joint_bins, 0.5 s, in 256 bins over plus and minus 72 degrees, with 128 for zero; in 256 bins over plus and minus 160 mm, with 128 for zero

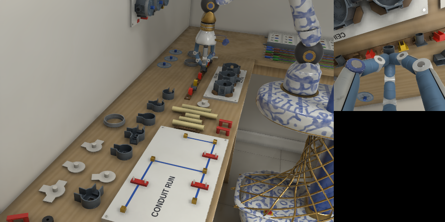R joints 1 17 13 107 -4 56 -30, 477 71 112, 1 1 -100, 74 68 1, 0, tips 0 -7 146, 7 2 145, -7 5 146. Torso joints 490. Base. Camera 255 1476 655, 22 -84 -49, -96 -28 5

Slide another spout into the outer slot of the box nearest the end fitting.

111 113 122 147 136 122 222 16 128 128 128 127 128 127 128 128 128 128 128 128 128
